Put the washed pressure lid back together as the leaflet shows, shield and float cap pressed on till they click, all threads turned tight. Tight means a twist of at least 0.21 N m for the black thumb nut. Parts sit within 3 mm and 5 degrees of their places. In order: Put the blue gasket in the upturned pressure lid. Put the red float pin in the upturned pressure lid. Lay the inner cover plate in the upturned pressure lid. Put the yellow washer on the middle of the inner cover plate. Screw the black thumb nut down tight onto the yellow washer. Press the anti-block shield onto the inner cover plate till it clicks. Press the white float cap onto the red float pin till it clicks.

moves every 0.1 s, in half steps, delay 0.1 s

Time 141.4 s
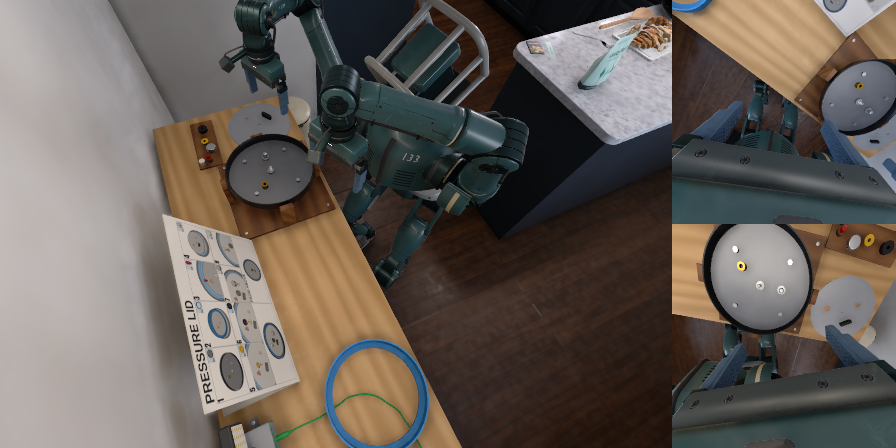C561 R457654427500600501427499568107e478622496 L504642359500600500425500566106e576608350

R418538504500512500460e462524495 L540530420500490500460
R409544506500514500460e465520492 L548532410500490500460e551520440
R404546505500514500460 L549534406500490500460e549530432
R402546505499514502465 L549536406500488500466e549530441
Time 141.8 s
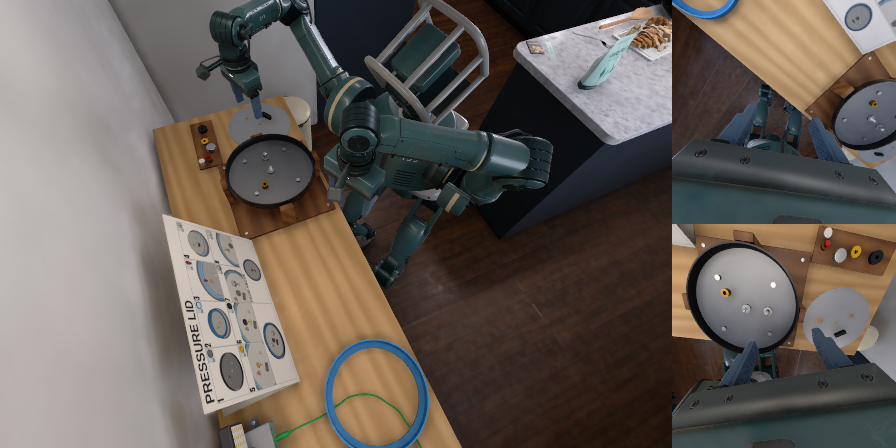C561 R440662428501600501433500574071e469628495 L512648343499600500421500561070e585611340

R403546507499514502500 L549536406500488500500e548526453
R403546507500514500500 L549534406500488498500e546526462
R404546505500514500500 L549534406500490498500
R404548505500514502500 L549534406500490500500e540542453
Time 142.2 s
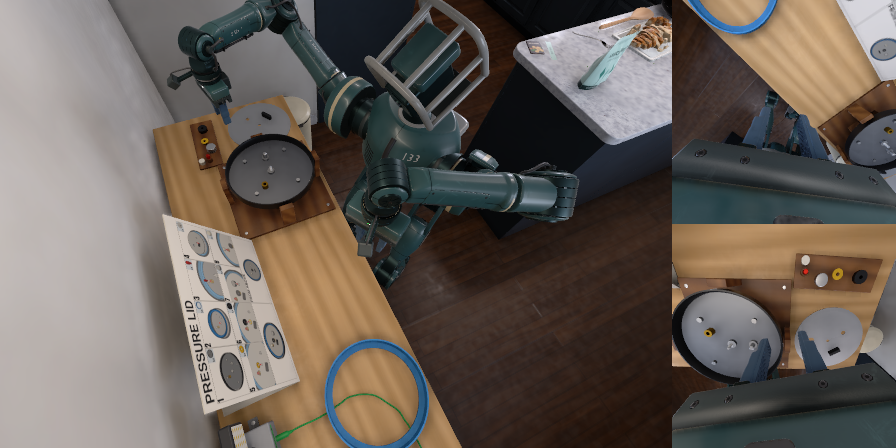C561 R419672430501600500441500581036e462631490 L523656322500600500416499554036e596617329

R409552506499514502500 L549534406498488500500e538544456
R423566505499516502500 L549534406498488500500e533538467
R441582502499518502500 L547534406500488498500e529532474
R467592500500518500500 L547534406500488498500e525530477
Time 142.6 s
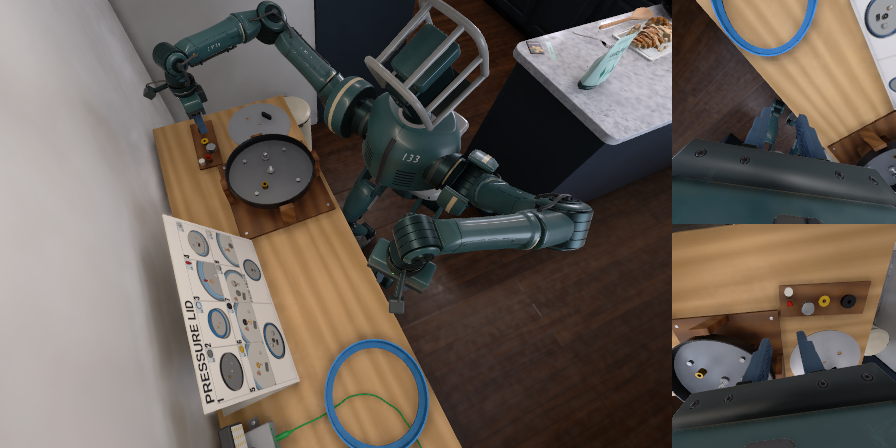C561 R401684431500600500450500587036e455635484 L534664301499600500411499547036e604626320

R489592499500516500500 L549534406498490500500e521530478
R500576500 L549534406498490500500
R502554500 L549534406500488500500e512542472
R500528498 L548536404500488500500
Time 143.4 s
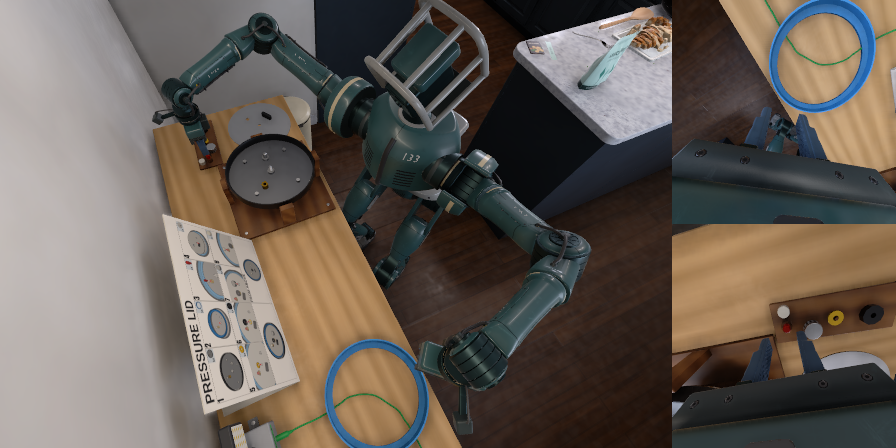C561 R396706431500600500460500592036e450642484 L555679261500600500405500530036e609641310

L525590451498480500500
L512598474498478500500e518550483
L502600493500480500500
L500584500500488500500
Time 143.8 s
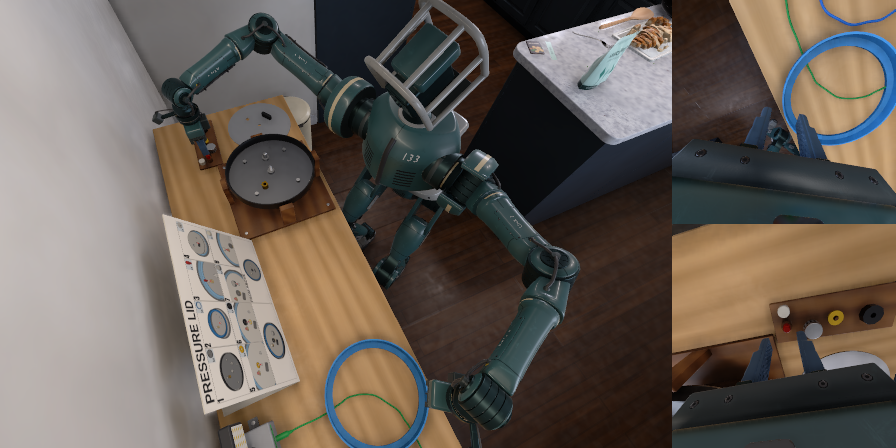C561 R396706431500600500460500591036e450642484 L561697250500600500401500517036e610651305

L499560502
L499530502
hold
hold
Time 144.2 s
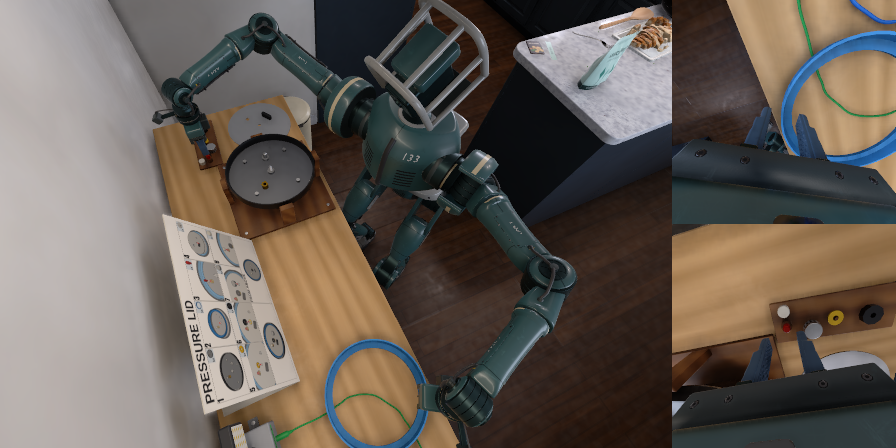C561 R396706431500600500460500591036e450642484 L561710250500600500401500512036e612656304

hold
R499516502500502500486 L501514498500500500484
R497532505 L501528496
R497538505502502500500 L501536496
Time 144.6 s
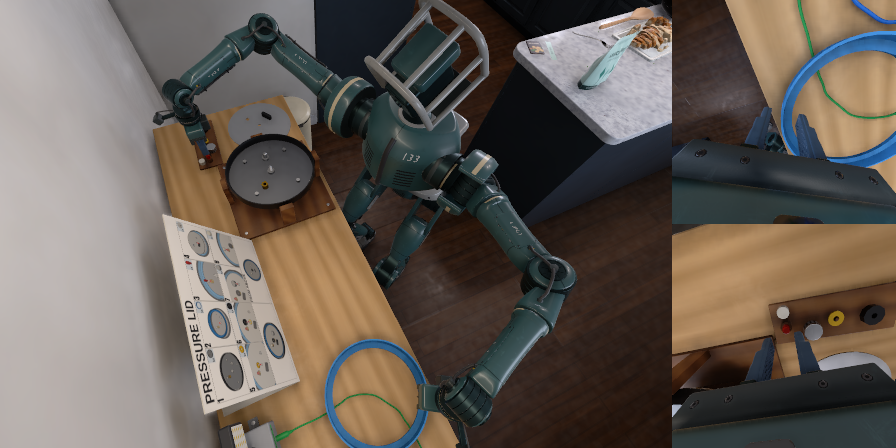C561 R396709432500600500460500592025e450642484 L561712249500600500401500512031e612657304

R497534503 L500532498
R498530500 L500528500
R500526500 L500524500
R500518500 L500516500
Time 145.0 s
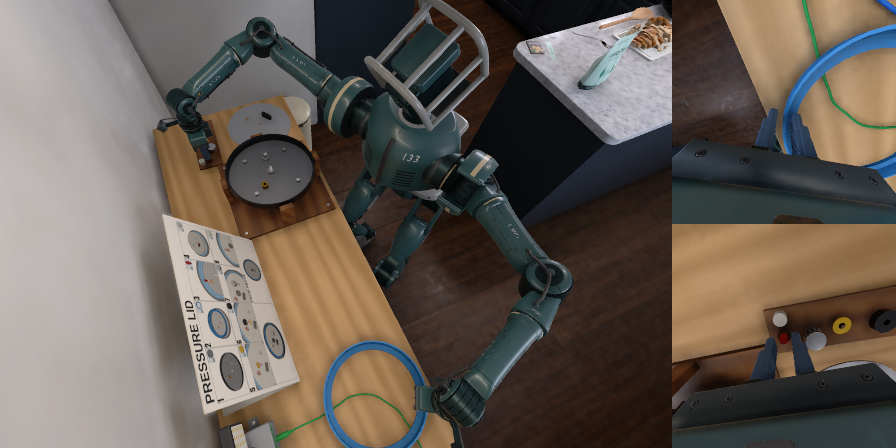C561 R396716432500600501461499592022e448645484 L561719249500600500401500512020e612659303

R500510500 L502510500
L504506499500498500500
hold
hold
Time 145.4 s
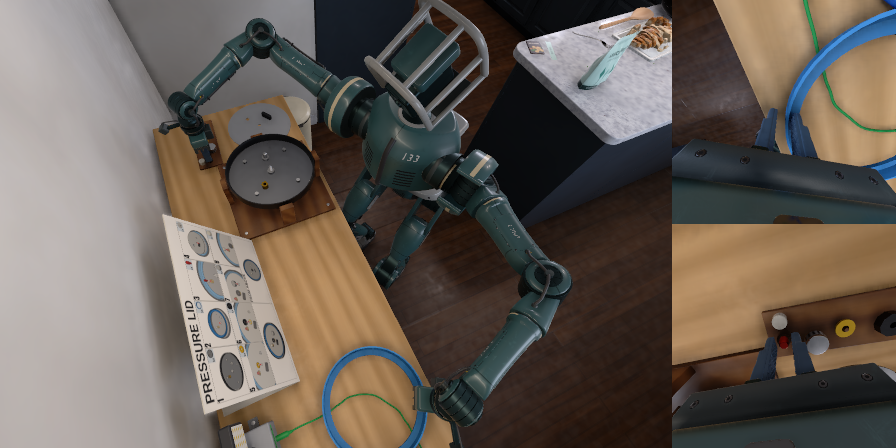C561 R396718432500600501461499592022e448646484 L561720249499600500401499511020e612660303

R500498500500500500478 L500502502500500500480
hold
R500500500
hold
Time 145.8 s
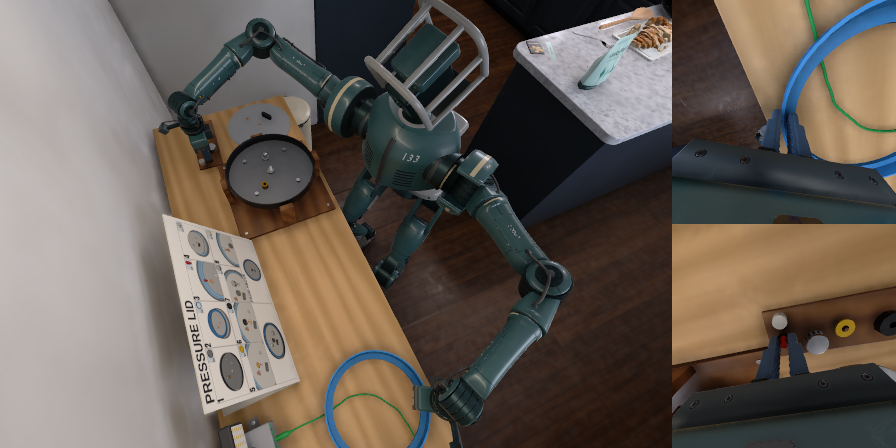C561 R396718432500600501461499592012e448646484 L561721249499600500401499511010e613660303

L502500500500502498500
hold
L500502500
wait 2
R500482500 L500476500
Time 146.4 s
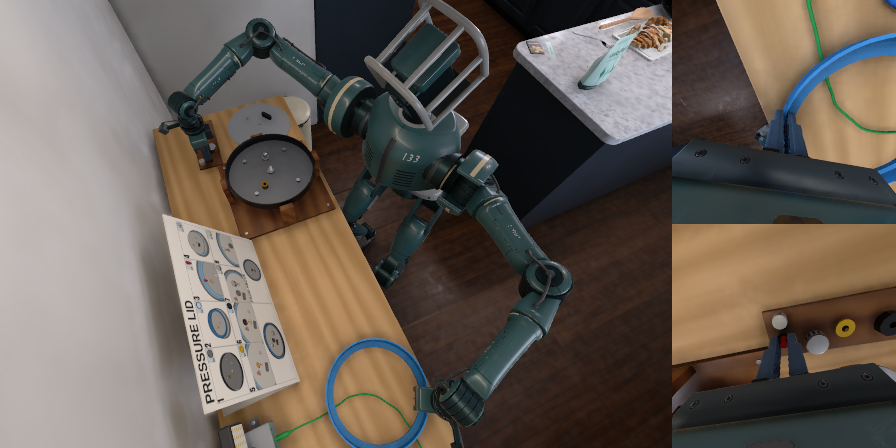C561 R396718432500600501461499592011e448646484 L561721249499600500401499510004e613660303

R500460500 L500448500
R502438500 L498416500
R504428499 L498396500
R510416498 L497386503
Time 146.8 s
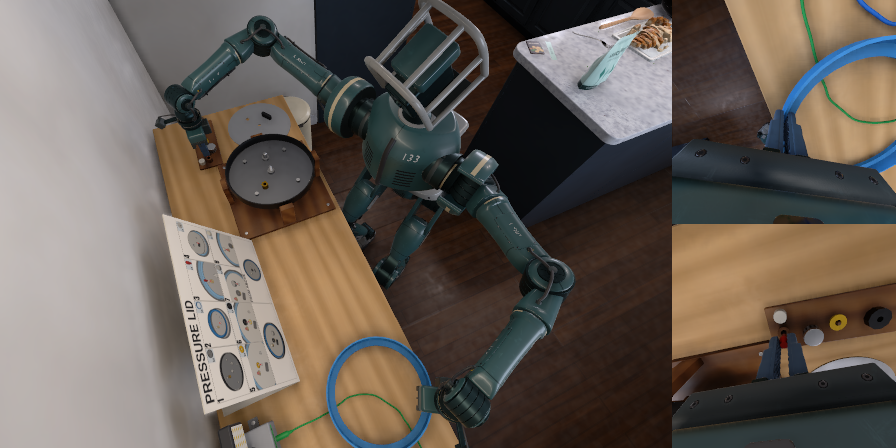C561 R396710432500600501461499592011e449643484 L561711249500600500401500511004e612657304

R519412493 L495388512
R526414489 L483400533
R526422489 L471418557e500460516
R520440491 L460448580e512468516
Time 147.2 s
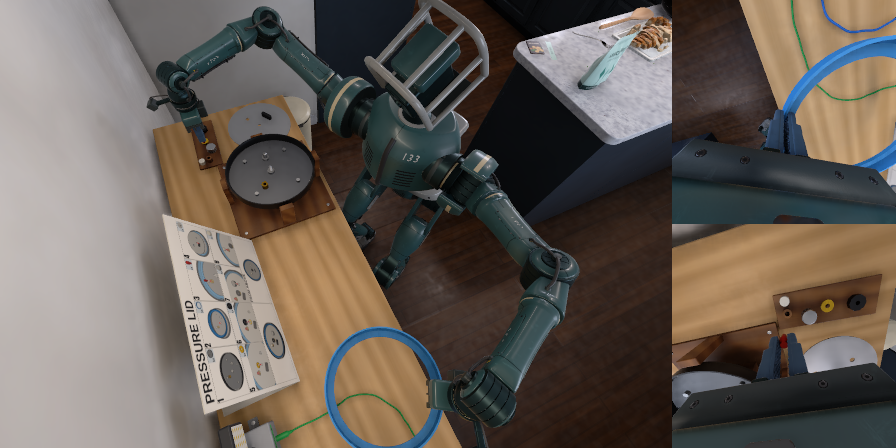C561 R399692430500600501461499592011e453637484 L559687252500600500401500511004e609649306

R517458494 L454474596e517480512
R509478496 L451492603e517488510
L450498605e508488508
L450500605e499486506
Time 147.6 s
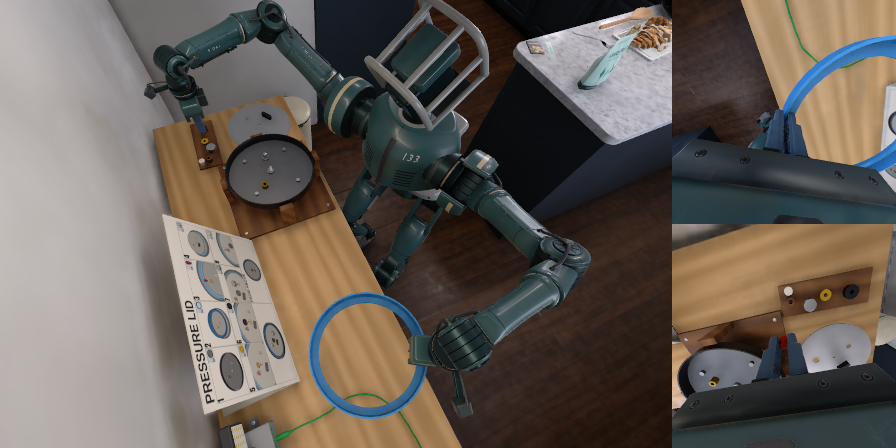C561 R403682429500600501461499592011e456633483 L550680271500600499401501511004e612644309

L449502603e491484506
L447500604e483480508
L449500603502500501500e477480508
L449500603e471478509
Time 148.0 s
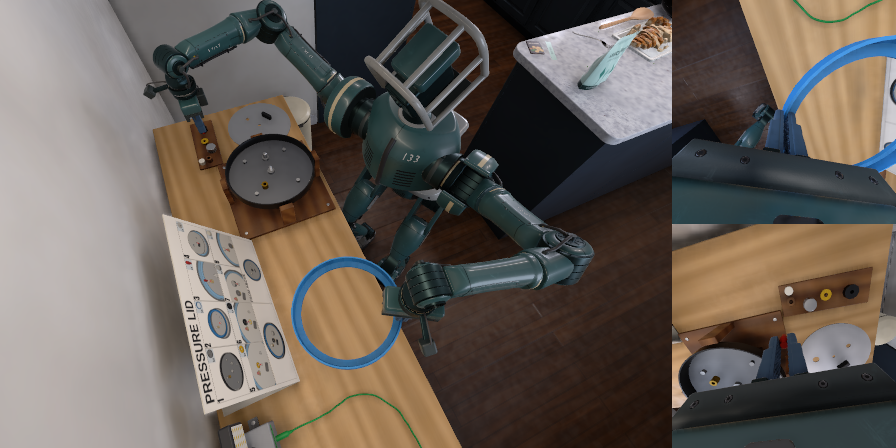C561 R403682429500600501461499592011e456633483 L539680293501600499401501511004e610640311

L449500603e464474511
L449500603e458472514
L449500603e452470516
L451500603e447470519
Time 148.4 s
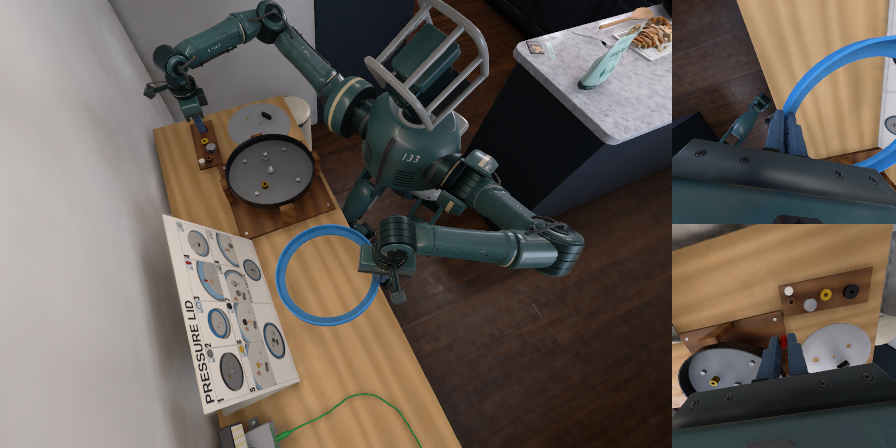C561 R403682429500600501461499592011e456633483 L528680315501600499401501511004e602634313

L449500603e442470525
L451500601e439472529
L449500603e434472535
L449500603e433474539
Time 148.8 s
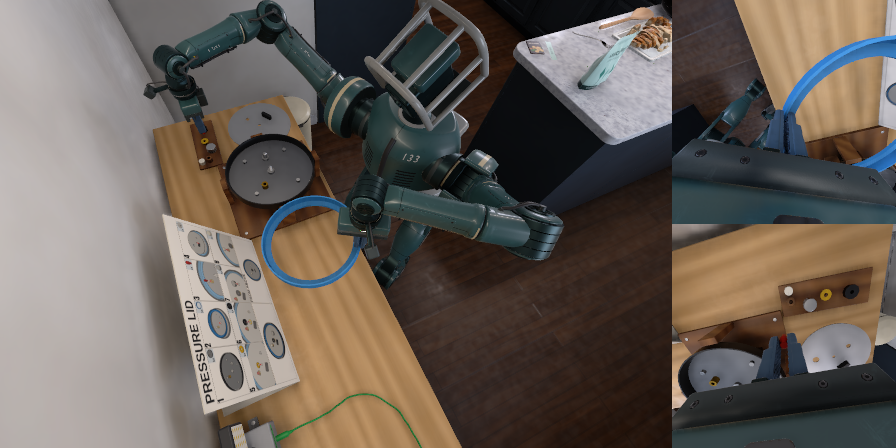C561 R403682429500600501461499592011e456633483 L517680337501600499401501511004e589628319

L449500603e430476544
L449498603e429478548
L451498601e431482554
L451500601e432486558
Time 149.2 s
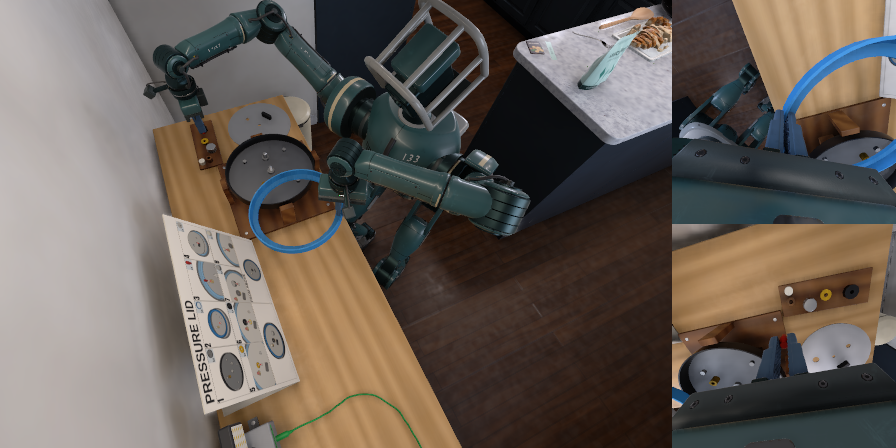C561 R403682429500600501461499592011e456633483 L506680360501600499401501511004e574622328

L449500601e431492564
L448500599e434496568
L451500601e437500571
L454500596e443504572
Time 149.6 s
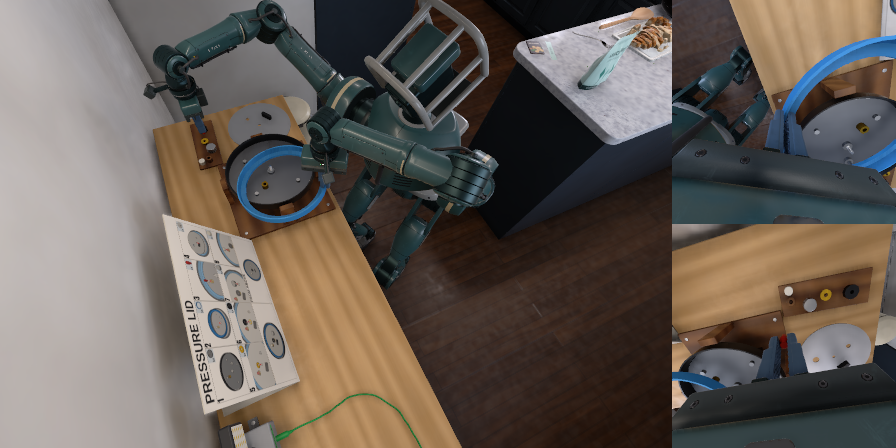C561 R403682429500600501461499592011e456633483 L495680381501600499401501511004e558620342

L459498584e452508565
L469498559e467508549
R500500500 L480500538e481506531
L492500518e493502514
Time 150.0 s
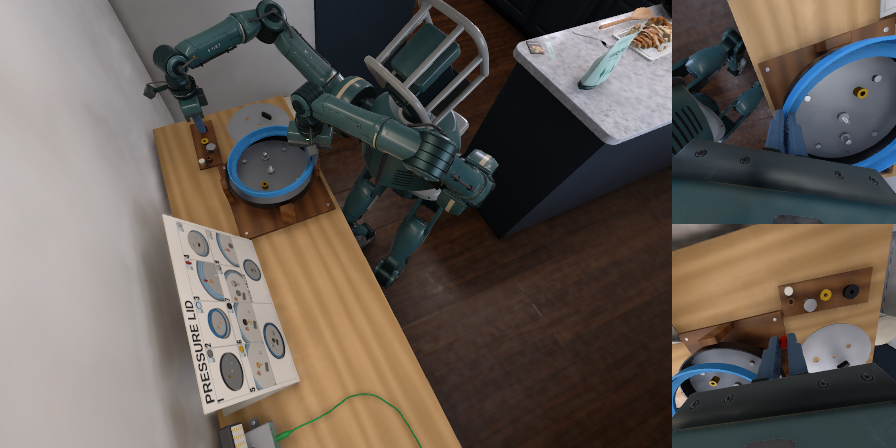C561 R403682429500600501461499592011e456633483 L486680399501600499401501511004e548622357

hold
hold
hold
hold
L495516495
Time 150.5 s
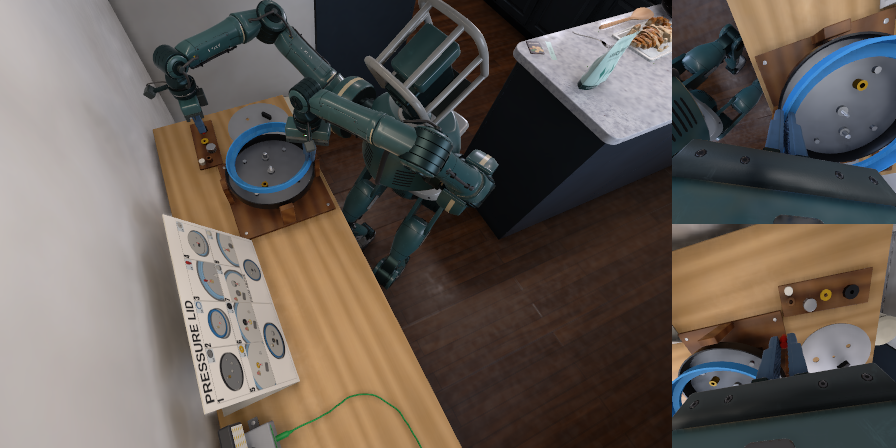C561 R403682429500600501461499592011e456633483 L485680402500600500401500511004e546622359

L491532490
L494542493
L498542499500500502500
L500538500
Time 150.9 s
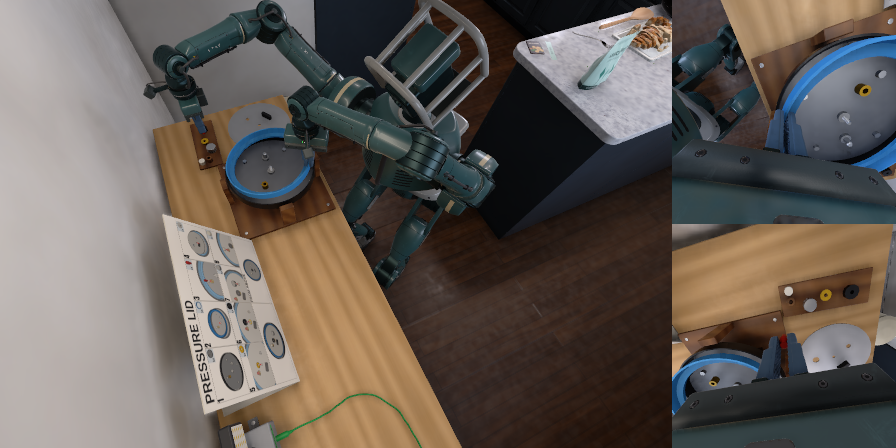C561 R403682429500600501461499592011e456633483 L484686400500600500401500511004e545624357

L500532500
L500528500
L500524500500500500510
L500514500
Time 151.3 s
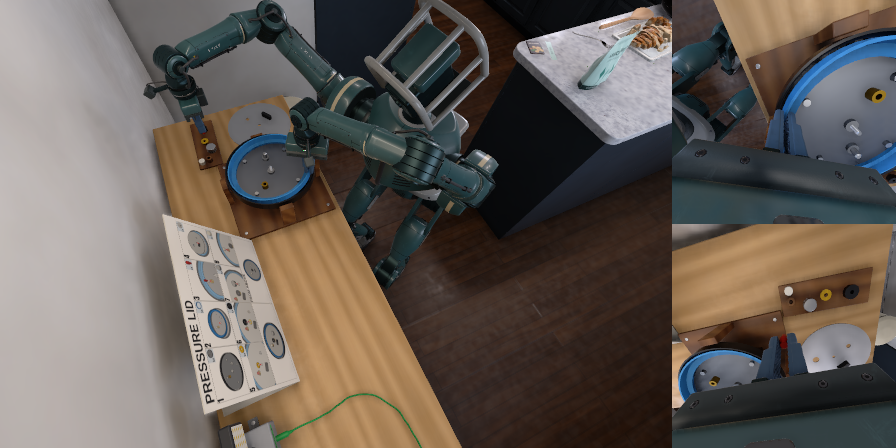C561 R403682429500600501461499592011e456633483 L484694400499600500401499511004e544626356

L500506500
hold
hold
hold
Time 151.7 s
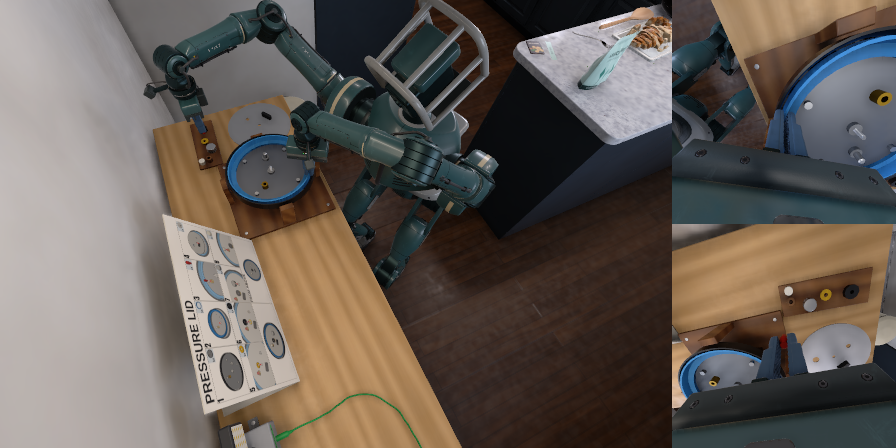C561 R403682429500600501461499592011e456633483 L484696400499600500401499511004e543626356

hold
hold
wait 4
L500476500e508490506
L501452496500500500540e514484505
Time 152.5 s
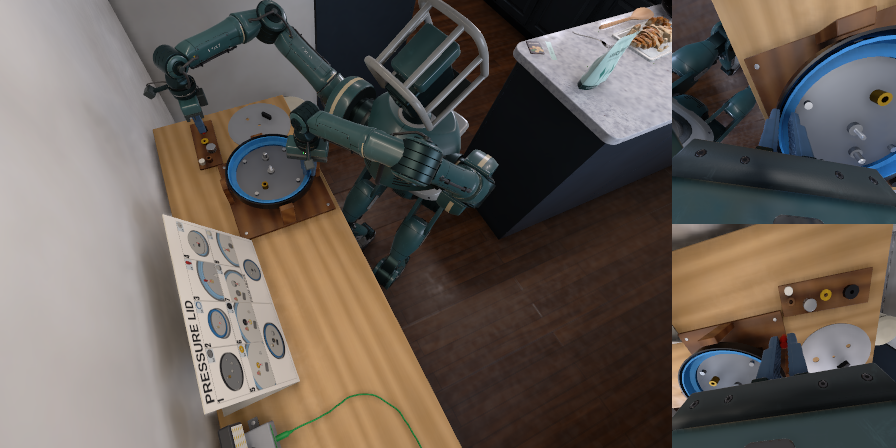C561 R403682429500600501461499592011e456633483 L484696400500600500401500511014e543626356

L511434479500500500540e526478489
R503500497500502500500 L522434455500500500540e538476470
R521500485500506500500 L535454434500500500535e550480451
R542502469500510500500 L545480417e556488435
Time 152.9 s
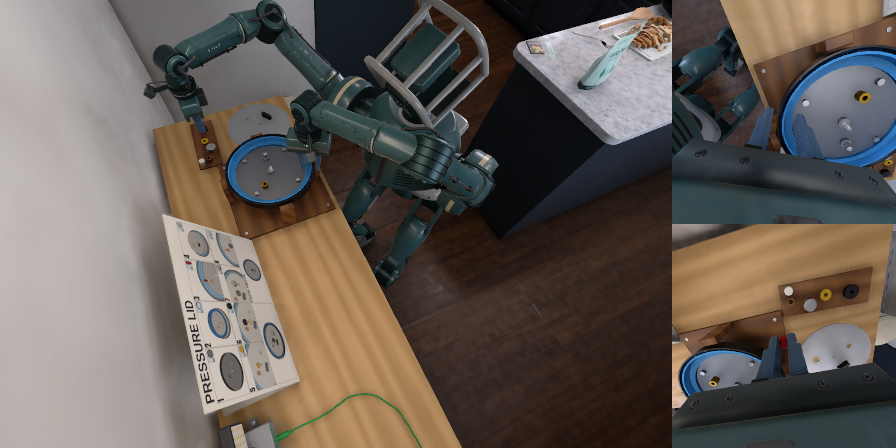C561 R403682429500600501461499592011e456633483 L486683396499600500401499511034e548622353

R564502451500516500500 L549492406e561494429
R579504437500520500500 L549494406e563498431
R588504431500524500500 L549494406e565502437
R592504430500524498500e511478477 L549496408e566506443
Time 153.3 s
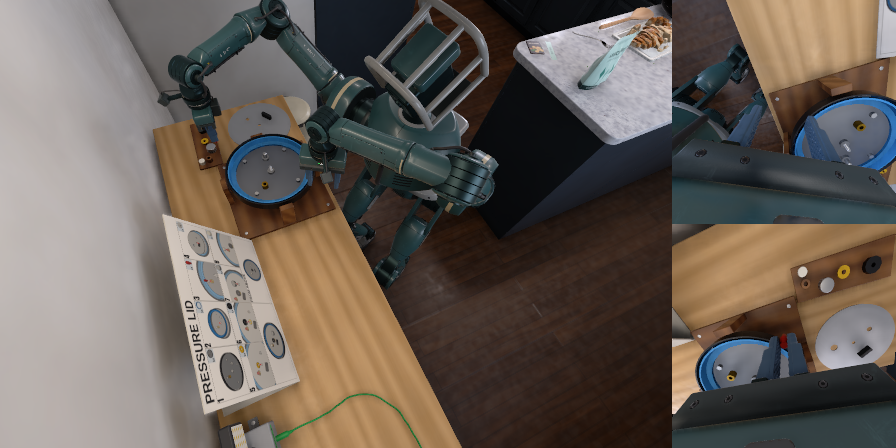C561 R416683419500600501472499596011e459628481 L496680377499600500401499511060e562620339

R592504430500524498500e501490477 L549494408e567510446
R589506433500524500500e489498472 L547494408e566514451
R588506431498524500500e484502467 L544494413e563516456
R583508434498524499500e480506462 L542496420e557518463
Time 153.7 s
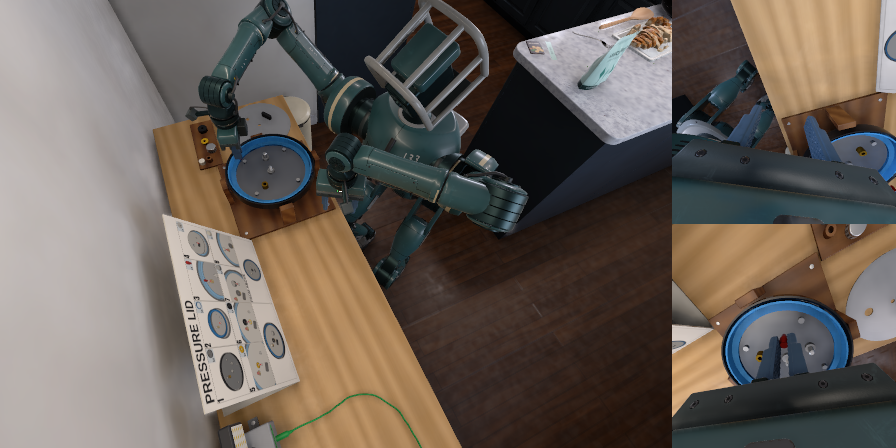C561 R435684404499600502489498599011e460625475 L507679357499600500401499511060e576622327

R564512449500518498500e481508465 L532496439e543514475
R545514464500510498500e483510473 L522498457e529510485
R522510482e490508486 L510498481
Re495504497 L502498493
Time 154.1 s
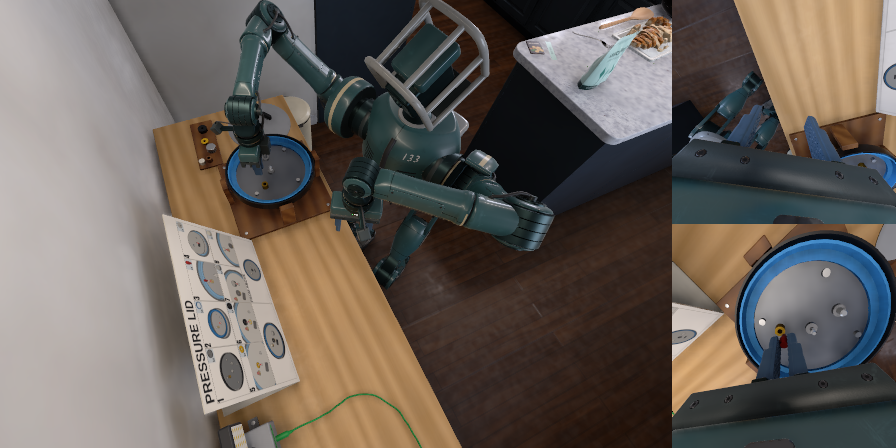C561 R450686393500600501502499600011e456626468 L515678343500600500401500511060e586626321

hold
hold
R498520499
R497538497
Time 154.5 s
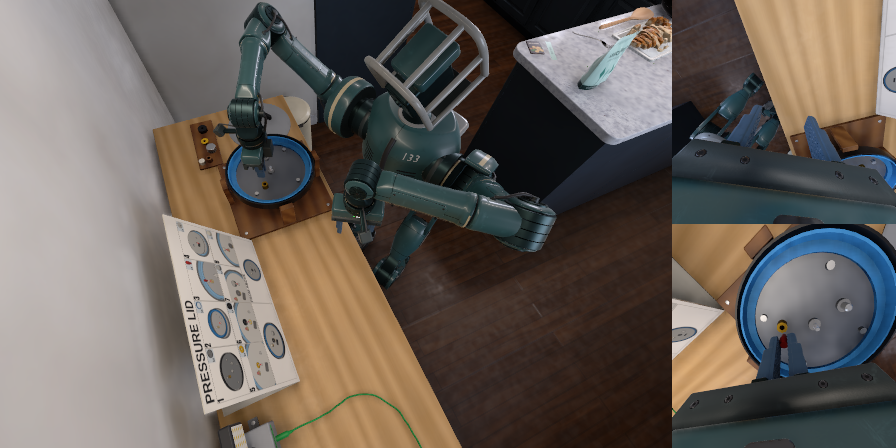C561 R451687392500600501502499600011e455626467 L515678342500600500401500511060e587626321

R497542497
R499532496
R500526500
R500524500
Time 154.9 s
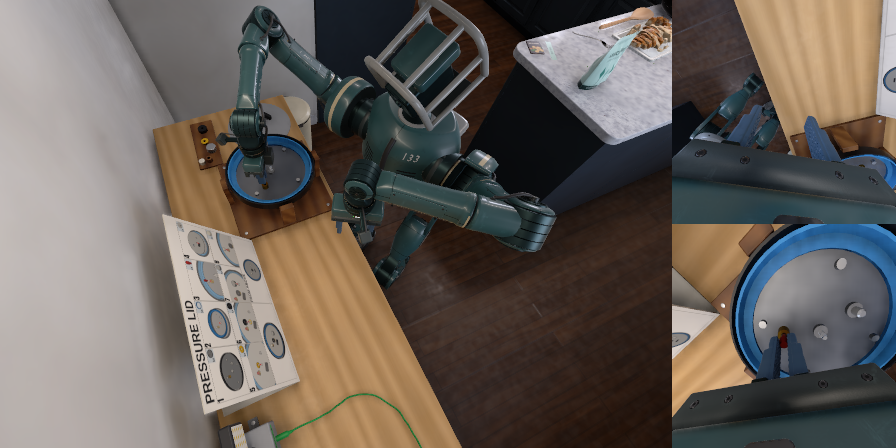C561 R450694391500600501502499600011e454628466 L515678342500600500401500511060e587626321

R500516500
hold
hold
R500500500500500500511
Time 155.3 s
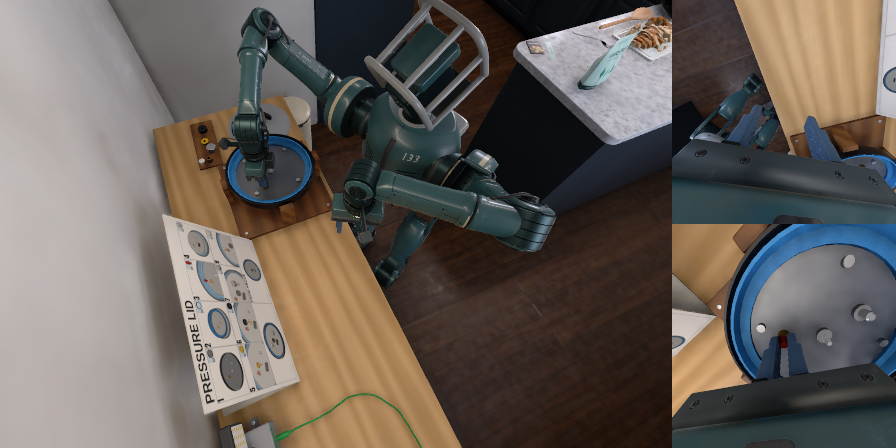C561 R450698391500600501502499600011e453629466 L515678342500600500401500511060e587626321

hold
hold
hold
R500496500
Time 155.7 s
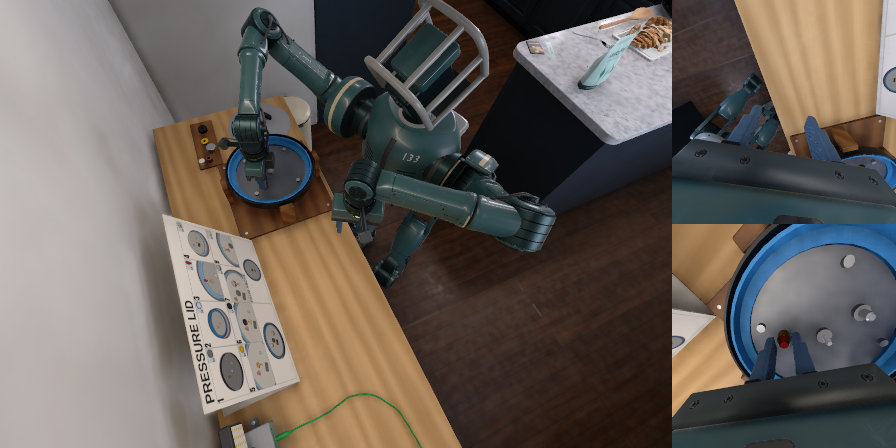C561 R450698391500600501502499600022e453629466 L515678342500600500401500511060e587626321

R500476500
R499452504500502500518
R497440528500504500500
R493444557500506500500
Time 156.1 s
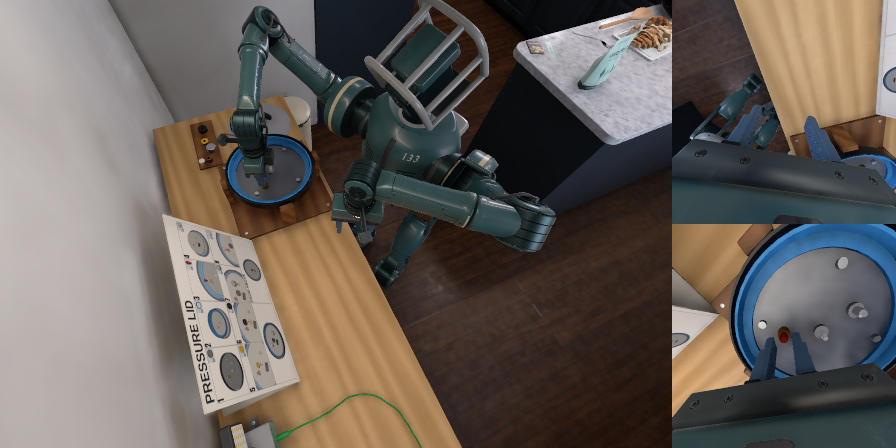C561 R450693391500600501503499600027e454628467 L515678342500600500401500511060e587626321

R490466585500510500500
R490488601500512500500
R487500606500512500500
R487502608502512500500
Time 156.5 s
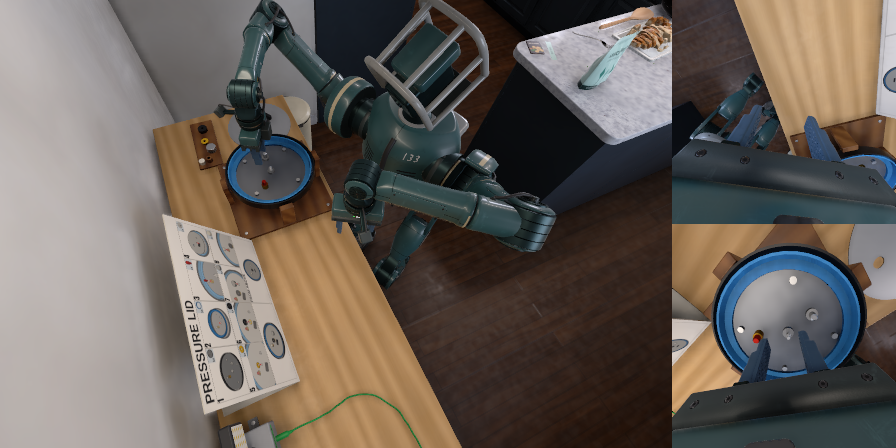C561 R448684408500600500510500600040e456633484 L515678342500600500401500511060e587626321

R487504608502512500500
R488504604502512501500e490624566
R490502577502510501500
R492502549e497560519 L500500500
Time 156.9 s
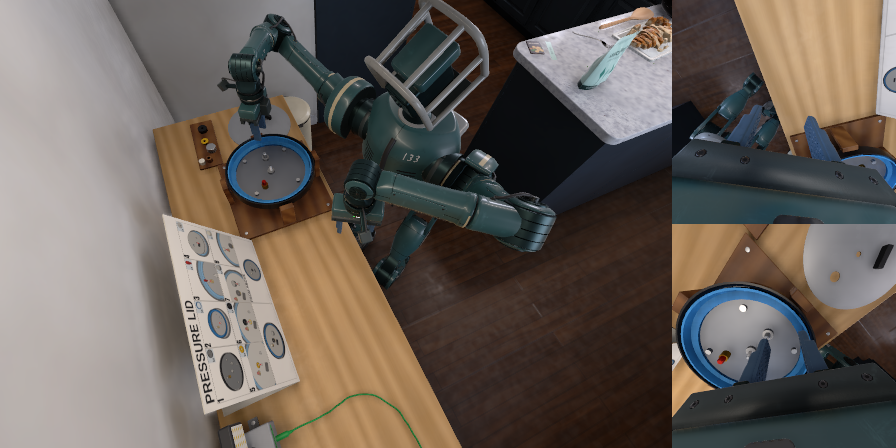C561 R446684431500600500519500598040e455655502 L515678342500600500401500511060e587626321

R495500536502504501500e512524522
R496500536502504500500e523504525
R496500536502504500500e528498528
R495500540502506500500e535494533
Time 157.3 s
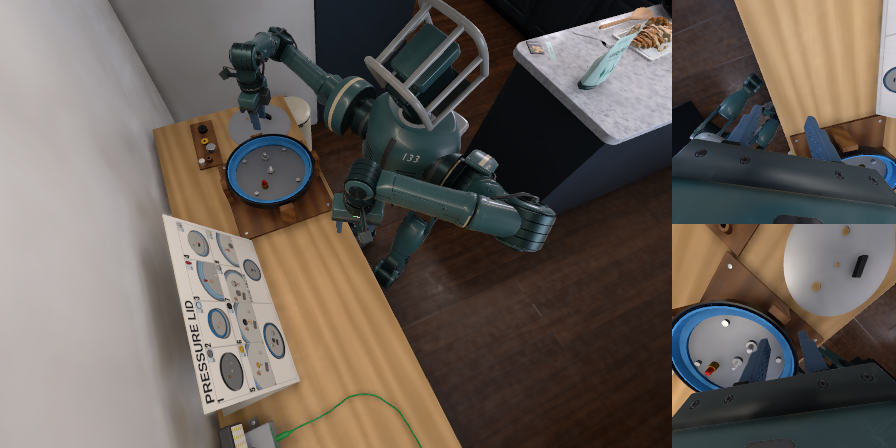C561 R444685441500600500523500597040e457664507 L515678342500600500401500511060e587626321

R493500557500508500500e565474548
R490502577500510500500e602450562
R489502591500512500500e623440558
R488502602500512500500e628440543
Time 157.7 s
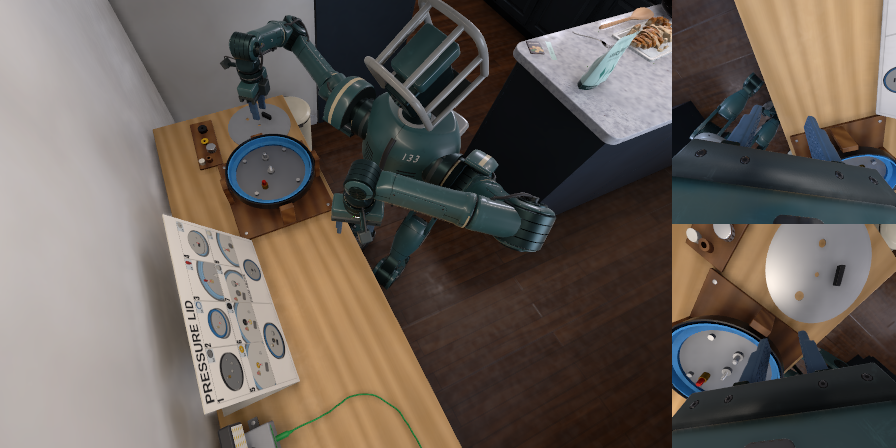C561 R443685453500600500528499596040e471658517 L515678342500600500401500511060e587626321

R487504604500512500500e610460529
R485510607500514500500e586488522
R486532594500516500500
R491562570502520500500
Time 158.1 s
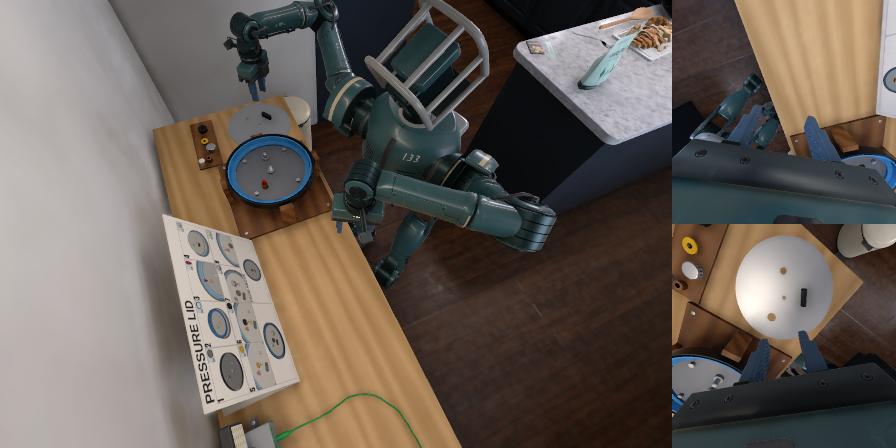C561 R440686475500600500537500593040e494650524 L515678342500600500401500511060e587626321

R494584541502520501500e527532516
R498596515502518501500e514532513
R500590500500514500500
R501568498
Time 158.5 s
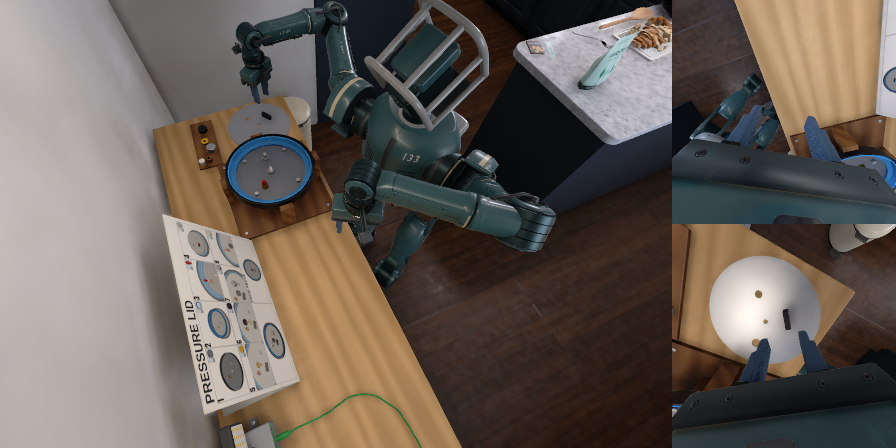C561 R439702486500600501550500587040e501656527 L515678342500600500401500511060e587626321

R500540498
R500518500
hold
hold
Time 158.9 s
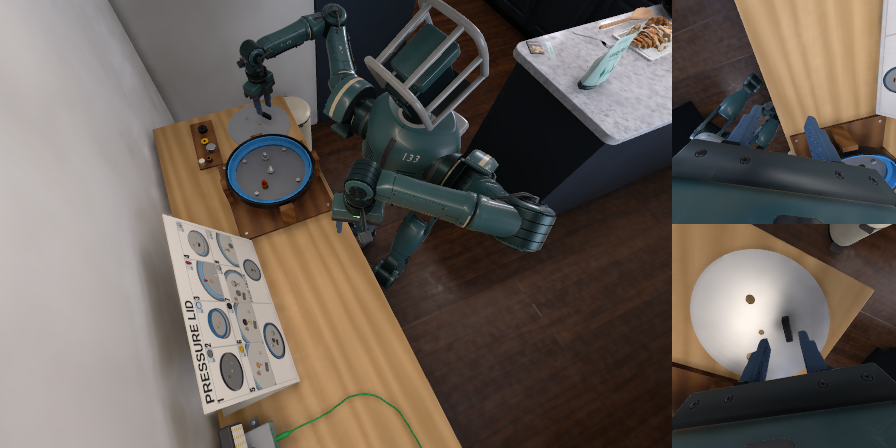C561 R439712486500600501553499585040e501657528 L515678342500600500401500511060e587626321

hold
R501516504502502500484
R502534510502504500500
R502540508
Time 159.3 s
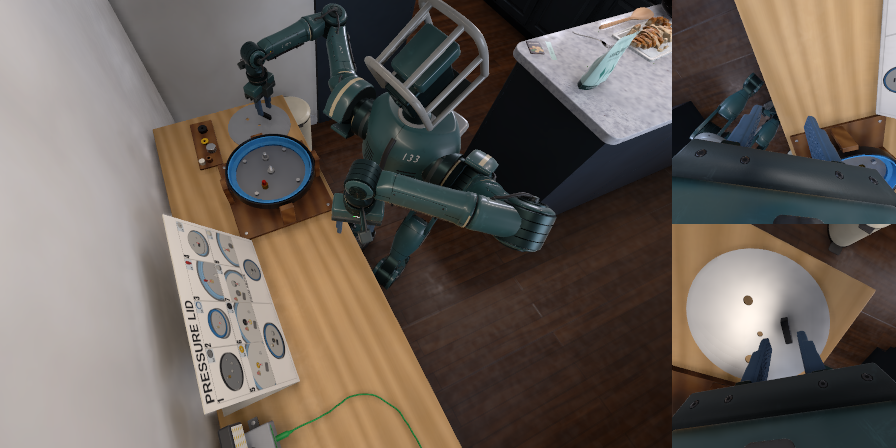C561 R439715487500600501553499585033e501657528 L515678342500600500401500511060e587626321

R500536502
R500524500
R500510500
hold
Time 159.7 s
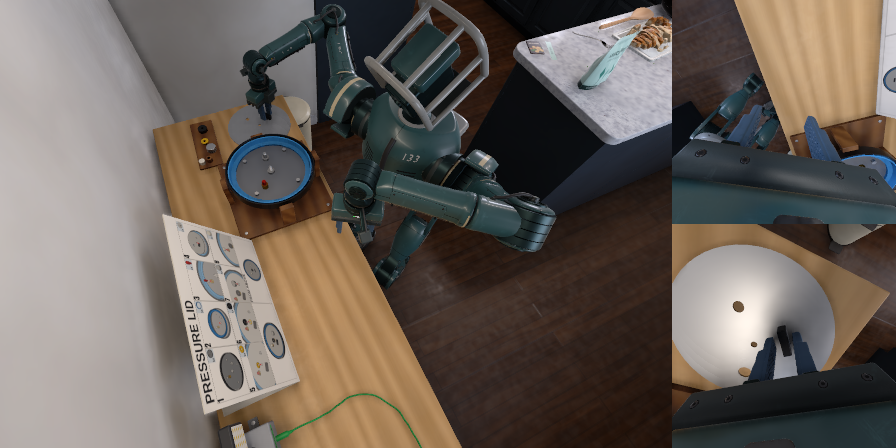C561 R439721487500600502554498584024e501658528 L515678342500600500401500511060e587626321

hold
R500500500500500500476
hold
R500502500
hold
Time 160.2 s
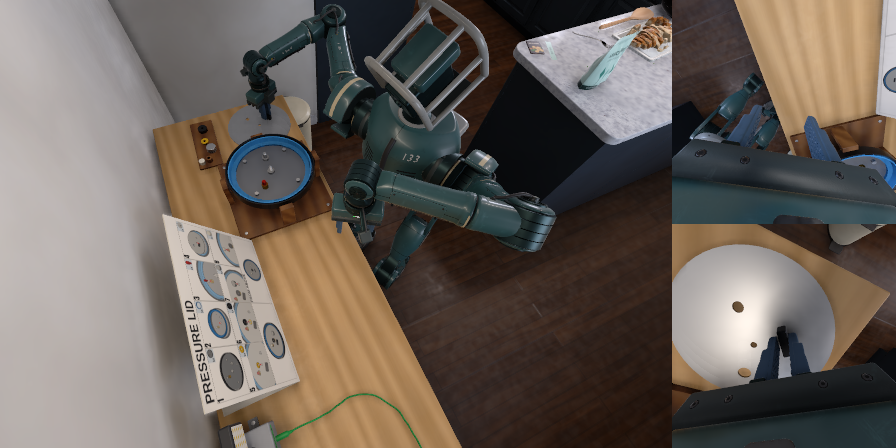C561 R439721487500600502554498584012e501658528 L515678342500600500401500511060e587626321

hold
hold
R500476500
R500446500
R500414502e508494500
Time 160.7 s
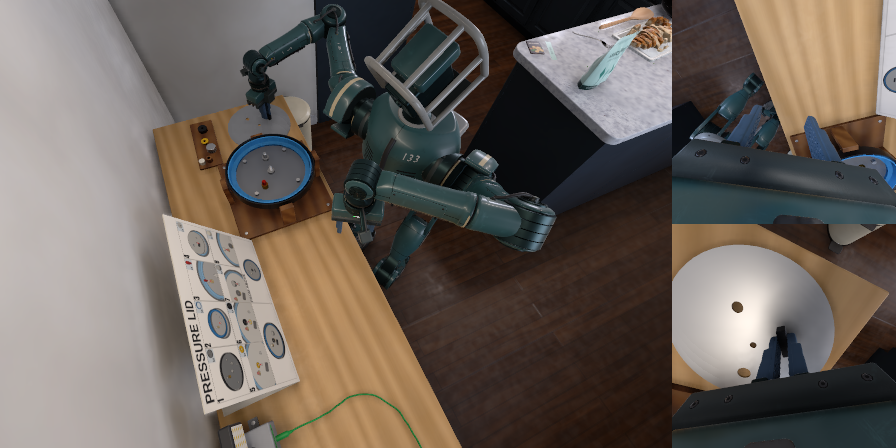C561 R439720487501600502554498584011e501658528 L515678342500600500401500511060e587626321

R500396500
R502388491
R508398475498504500500
R519428444498514500500
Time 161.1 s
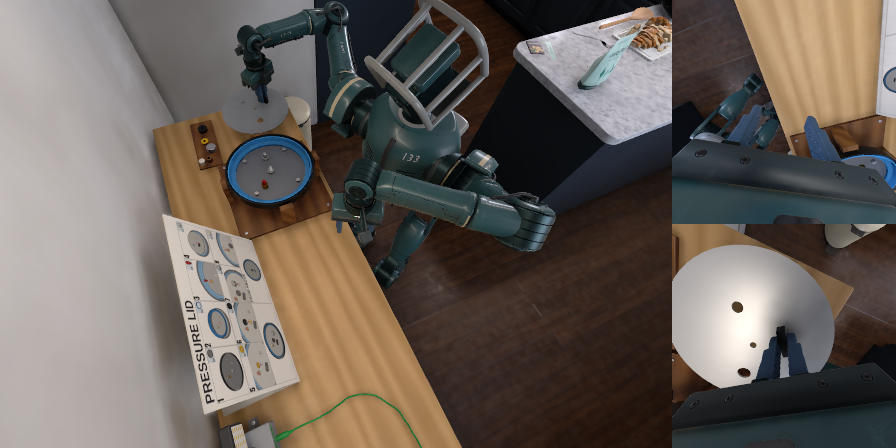C561 R440699486500600501554499584011e501655527 L515678342500600500401500511060e587626321

R530462412500522500500
R536486394500524498500
R537498390500526498500
R537502390498526500500
